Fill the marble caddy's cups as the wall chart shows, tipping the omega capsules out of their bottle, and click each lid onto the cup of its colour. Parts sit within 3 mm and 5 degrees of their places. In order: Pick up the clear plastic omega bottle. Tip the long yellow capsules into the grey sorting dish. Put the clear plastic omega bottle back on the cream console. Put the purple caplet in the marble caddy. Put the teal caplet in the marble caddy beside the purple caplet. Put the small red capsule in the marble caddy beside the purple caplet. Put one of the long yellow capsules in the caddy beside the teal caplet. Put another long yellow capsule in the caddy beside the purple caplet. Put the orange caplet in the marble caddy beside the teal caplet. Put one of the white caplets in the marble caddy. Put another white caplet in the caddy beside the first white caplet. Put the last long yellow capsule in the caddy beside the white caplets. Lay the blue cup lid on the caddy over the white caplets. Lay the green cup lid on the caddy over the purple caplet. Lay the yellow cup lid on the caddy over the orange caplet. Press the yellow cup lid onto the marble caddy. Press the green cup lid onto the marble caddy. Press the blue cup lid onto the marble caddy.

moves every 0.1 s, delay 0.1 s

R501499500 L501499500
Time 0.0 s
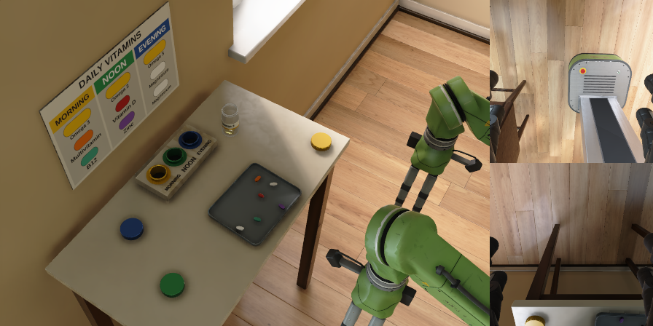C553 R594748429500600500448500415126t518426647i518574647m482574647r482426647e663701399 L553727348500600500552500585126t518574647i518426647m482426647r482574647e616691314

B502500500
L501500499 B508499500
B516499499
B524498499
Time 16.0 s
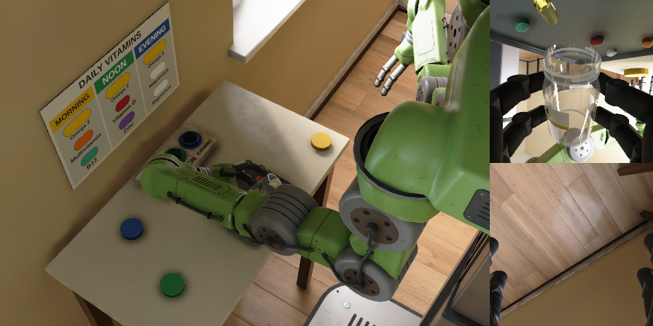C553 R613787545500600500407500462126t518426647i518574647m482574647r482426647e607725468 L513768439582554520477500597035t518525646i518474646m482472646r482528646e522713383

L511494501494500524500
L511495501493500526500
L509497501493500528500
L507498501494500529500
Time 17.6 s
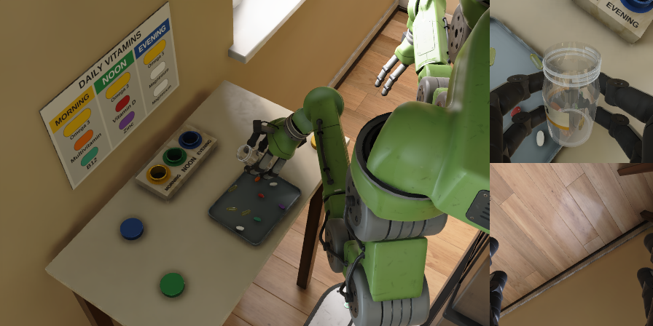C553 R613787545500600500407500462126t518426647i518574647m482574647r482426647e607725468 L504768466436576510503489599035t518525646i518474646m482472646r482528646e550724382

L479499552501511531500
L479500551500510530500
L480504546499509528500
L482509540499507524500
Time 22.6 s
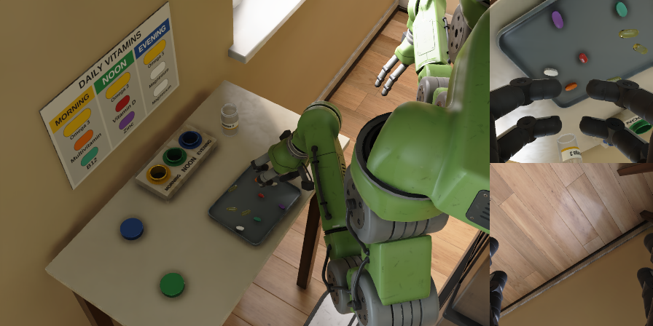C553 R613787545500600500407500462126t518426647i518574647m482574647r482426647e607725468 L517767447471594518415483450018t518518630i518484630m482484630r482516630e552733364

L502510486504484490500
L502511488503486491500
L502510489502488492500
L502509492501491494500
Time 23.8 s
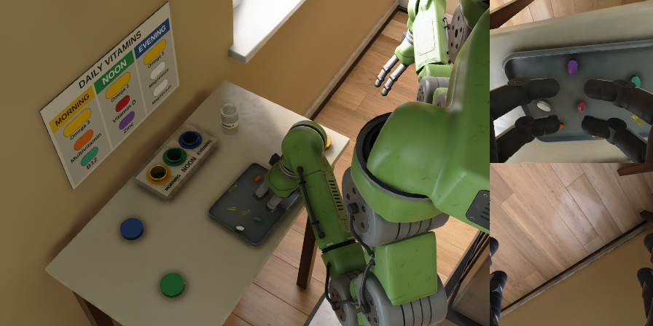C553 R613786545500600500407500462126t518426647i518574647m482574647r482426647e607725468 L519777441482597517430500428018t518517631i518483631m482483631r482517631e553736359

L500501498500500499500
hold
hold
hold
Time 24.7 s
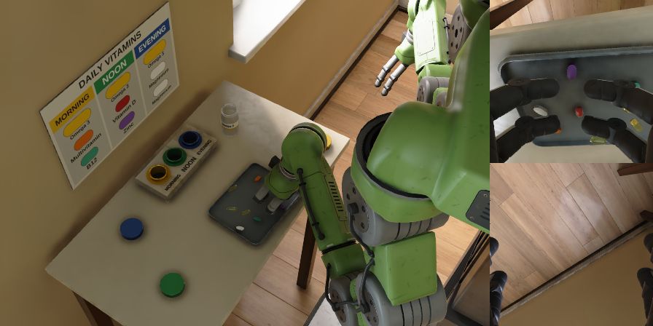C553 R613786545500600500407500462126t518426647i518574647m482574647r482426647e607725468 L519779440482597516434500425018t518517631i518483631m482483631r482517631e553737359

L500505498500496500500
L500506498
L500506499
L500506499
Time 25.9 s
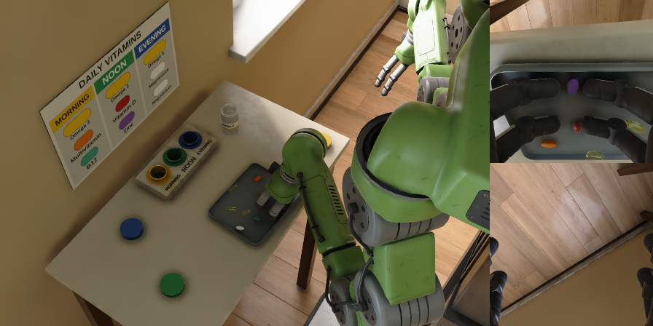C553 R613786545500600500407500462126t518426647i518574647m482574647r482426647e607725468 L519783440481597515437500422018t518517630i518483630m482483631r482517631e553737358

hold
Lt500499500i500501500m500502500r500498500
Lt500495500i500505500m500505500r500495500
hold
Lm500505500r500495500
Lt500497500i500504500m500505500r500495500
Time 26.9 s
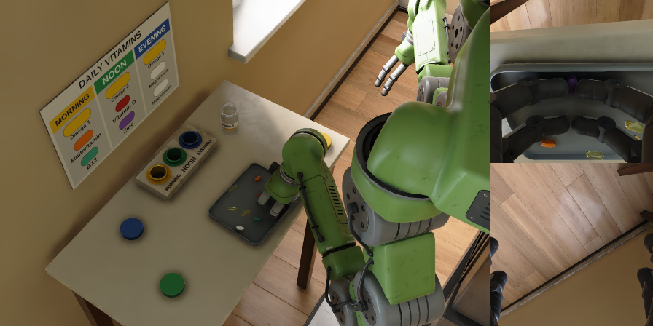C553 R613786545500600500407500462126t518426647i518574647m482574647r482426647e607725468 L519783440481597515437500422005t518511630i518490631m482493631r482507631e553737358

Lt500498499i500504498m500503498r500497498
Lt500497499i500505498m500504497r500496497
Lt500496499i500505498
Li500505498m500504498r500496498
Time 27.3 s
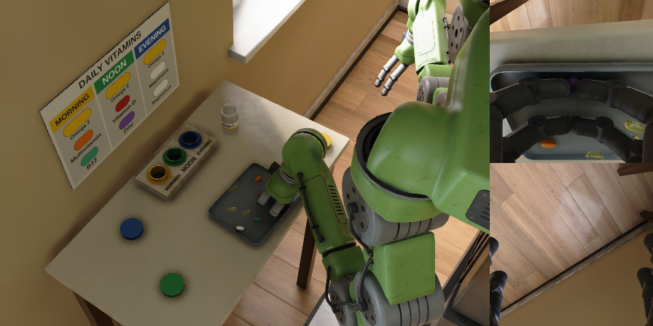C553 R613786545500600500407500462126t518426647i518574647m482574647r482426647e607725468 L519783440481597515437500422004t518510630i518491630m482494630r482506630e553737358

Lr500496498
hold
L500499499i500506497
L500496499
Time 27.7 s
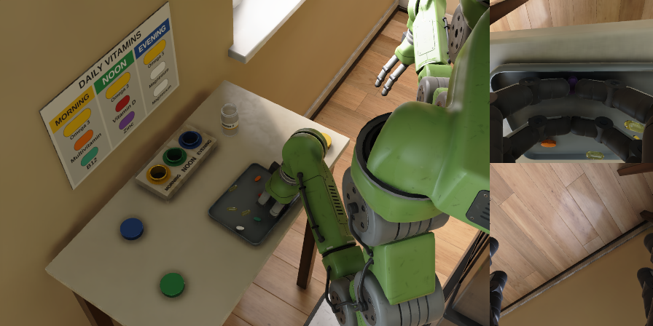C553 R613786545500600500407500462126t518426647i518574647m482574647r482426647e607725468 L519783440481597515437500422003t518510630i518491630m482494630r482506630e553737358

L499491499
L493485502t500495497i500506497m500506497r500494497
L485481506t500497498i500504498m500504498r500496498
L473481513i500503499m500503499r500497499
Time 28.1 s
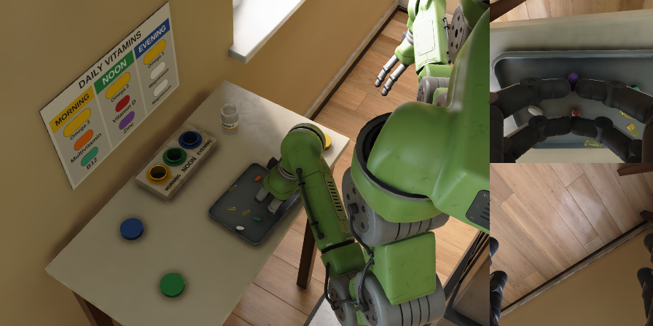C553 R613786545500600500407500462126t518426647i518574647m482574647r482426647e607725468 L516777441481597515437500422003t518510631i518491630m482494630r482506630e552736361

L463484519
L454489523
L448492526i500504498
L444494528501500501500i500505498m500504498r500496498
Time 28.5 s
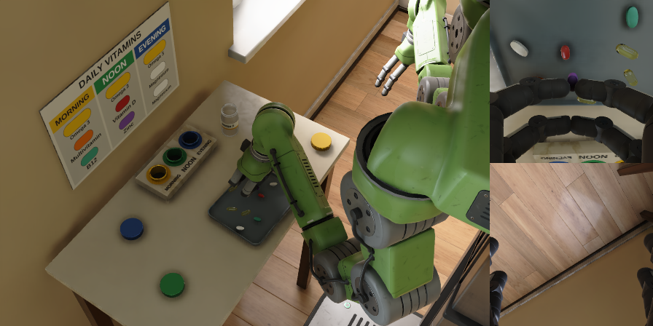C553 R613787545500600500407500462126t518426647i518574647m482574647r482426647e607725468 L498773451482597515437500422003t518510630i518491631m482494630r482506630e544734376

L443494528t500496498i500506497m500505497r500495497
L444495527
L445495527t500495497i500507495m500506496r500494496
L448497526i500508495m500507496r500493496
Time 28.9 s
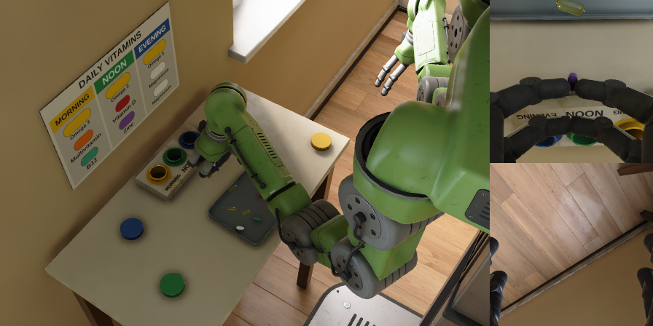C553 R613786545500600500407500462126t518426647i518574647m482574647r482426647e607725468 L477771461481597515437500422003t518510631i518491631m482494630r482506630e534730389

L453499524
L461503520
L470506516
L481509509
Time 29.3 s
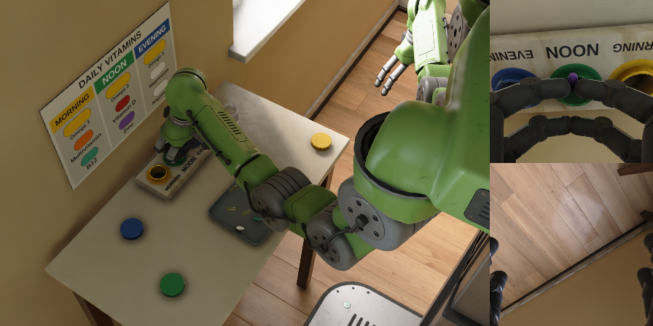C553 R613787545500600500407500462126t518426647i518574647m482574647r482426647e607725468 L457772471481597515437500422003t518510631i518491631m482494630r482506630e518720403

L491510504
L498508500
Lt500496498i500506497m500504498r500496498
L501500499t500498498i500504498m500502499r500498499
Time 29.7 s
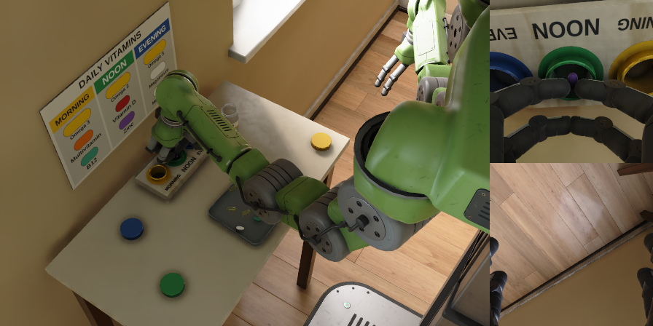C553 R613786545500600500407500462126t518426647i518574647m482574647r482426647e607725468 L454775473481597515437500422003t518510631i518491631m482494630r482506630e516720404

hold
Lt500498499i500503498
Lt500499500i500501500m500501500r500499500
L500498499t500500501i500499500m500501500r500499500
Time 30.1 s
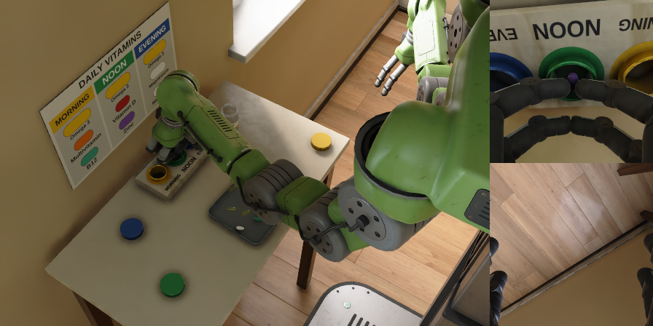C553 R613787545500600500407500462126t518426647i518574647m482574647r482426647e607725468 L454775473481597515437500422003t518510631i518491631m482493630r482506630e516720404

Lt500501500m500499500r500501500
L500497499t500502500i500498500m500498500r500502500
L501497498t500506500i500494500m500492500r500508500
L501496498t500505500
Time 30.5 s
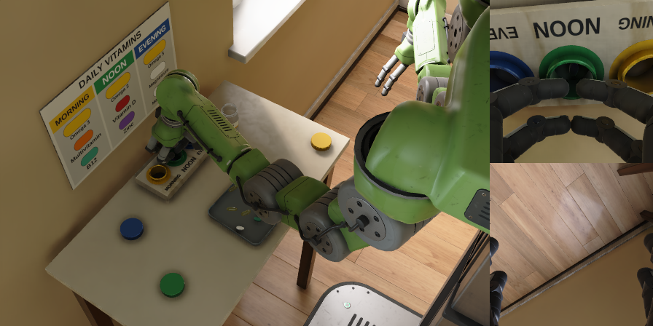C553 R613787545500600500407500462126t518426647i518574647m482574647r482426647e607725468 L454774473481597516437500422008t518512631i518489631m482491630r482509631e516720404

L502495497t500503500
L505491495r500503500
L515490486500498500500
L527491476500496500500
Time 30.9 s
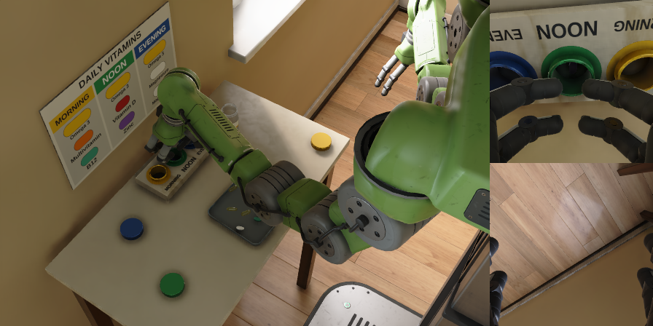C553 R613787545500600500407500462126t518426647i518574647m482574647r482426647e607725468 L457771471480597516438500422015t518516631i518485631m482485631r482515631e519721402

L538495466500495499500
L546499459500495499500
L550503456499494500500
L551505455499494500500
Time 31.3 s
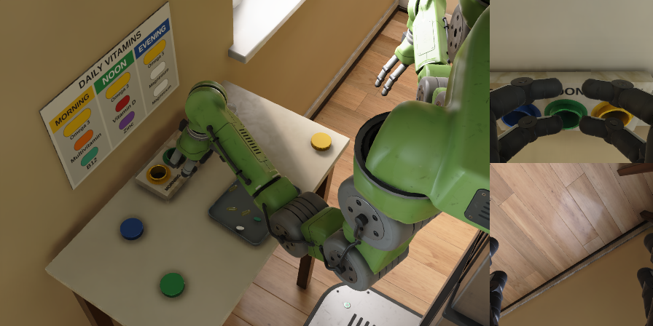C553 R613786545500600500407500462126t518426647i518574647m482574647r482426647e607725468 L472770458480597515443501418015t518516631i518485631m482485631r482515631e529728392

L551506455499494499500
L551507455499494499500
L546508459499494499500
L541510464500495499500
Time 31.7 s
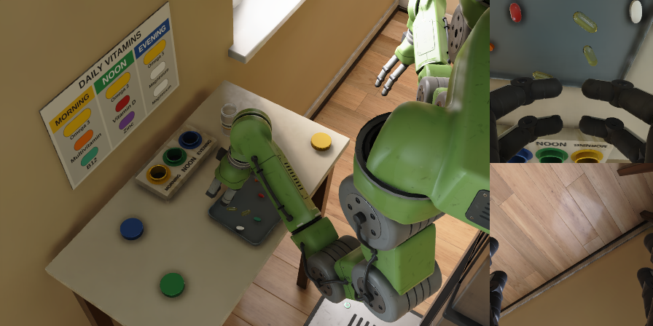C553 R613787545500600500407500462126t518426647i518574647m482574647r482426647e607725468 L495773438478597512451500413015t518516631i518485631m482485631r482515631e548736368

L530514473500497499500
L519516482499498500500
L509511491
hold
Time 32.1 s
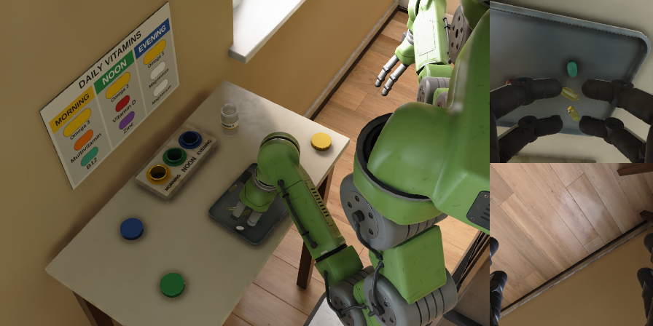C553 R613786545500600500407500462126t518426647i518574647m482574647r482426647e607725468 L504778430478597511454500411015t518516631i518485631m482485631r482515631e554737358

L500501499500500499500
hold
hold
L500504499
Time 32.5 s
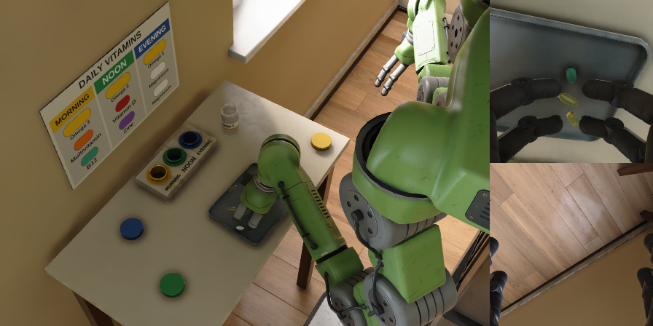C553 R613787545500600500407500462126t518426647i518574647m482574647r482426647e607725468 L504779430478597511454500411015t518516631i518485631m482485631r482515631e554737358

L500509499
L501511499
L501509499
L500506499
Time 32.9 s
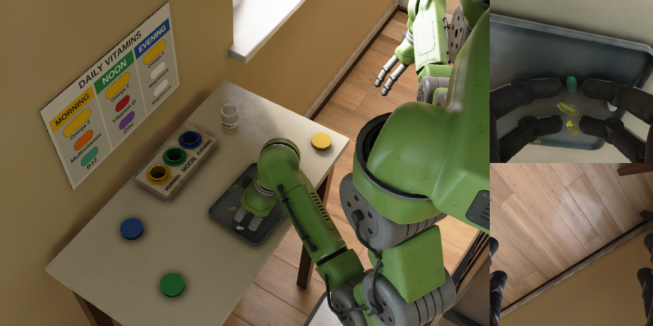C553 R613786545500600500407500462126t518426647i518574647m482574647r482426647e607725468 L504783430478597511454500411015t518516631i518485631m482485631r482515631e555738357

L500502499
hold
hold
Lt500495500i500505500m500505500r500495500
hold
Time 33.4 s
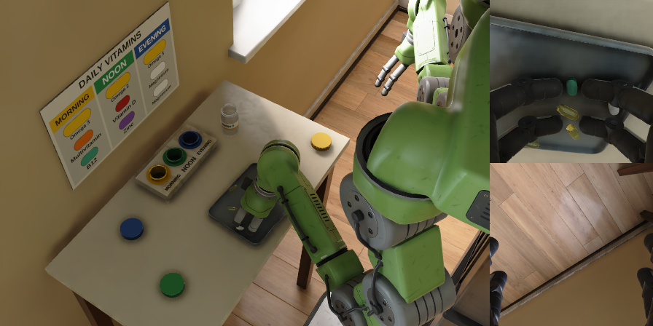C553 R613787545500600500407500462126t518426647i518574647m482574647r482426647e607725468 L504783430479597511454500411013t518514630i518486630m482486631r482514631e555738357

Lt500495500m500505500r500495500
Lt500497501i500504501m500505500r500495500
Lt500502501i500499501m500505500r500495500
Lm500505500r500495500
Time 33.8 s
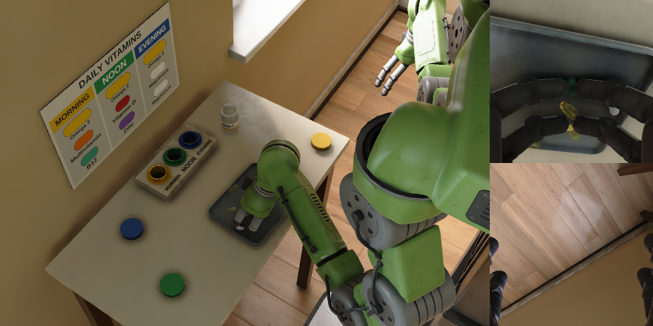C553 R613786545500600500407500462126t518426647i518574647m482574647r482426647e607725468 L504783430479597511454500411005t518510631i518489631m482492631r482508631e555738357

Lt500500499i500502499m500501499r500499499
Lt500496498i500506497m500504497r500496497
Lt500495498i500508496m500505496r500495497
Li500505498m500504498r500496498
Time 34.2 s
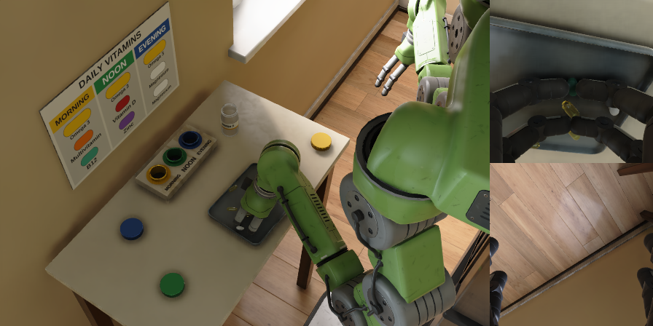C553 R613787545500600500407500462126t518426647i518574647m482574647r482426647e607725468 L504783430478597511454500411004t518510630i518490630m482494630r482506629e555738357

Lt500497499i500505498
hold
Lm500504498
L500498499
L500494499
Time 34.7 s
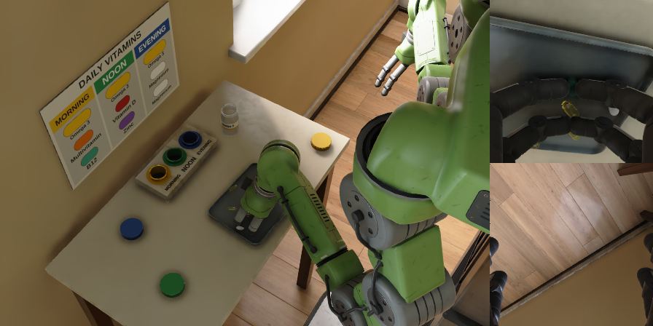C553 R613786545500600500407500462126t518426647i518574647m482574647r482426647e607725468 L504783430479597511454500411004t518510630i518490630m482494630r482506629e555738357

L496488501t500496498i500505498
L490482504t500497498
L480481509t500497499i500504498m500503499r500498499
L470483514
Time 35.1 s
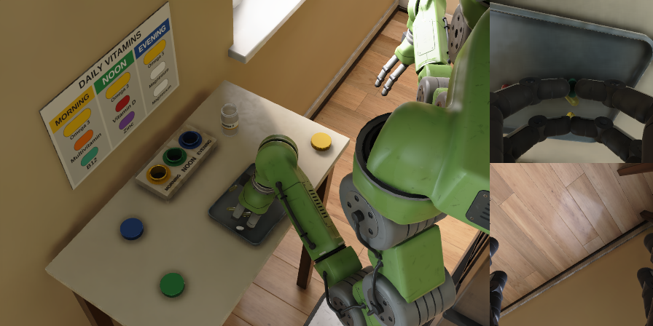C553 R613786545500600500407500462126t518426647i518574647m482574647r482426647e607725468 L501778431478597511454500411003t518510630i518491630m482494630r482506629e552737362

L460487518
L453490522
L449492524t500497498m500503498r500497499
L447494525i500505497m500504497r500496498
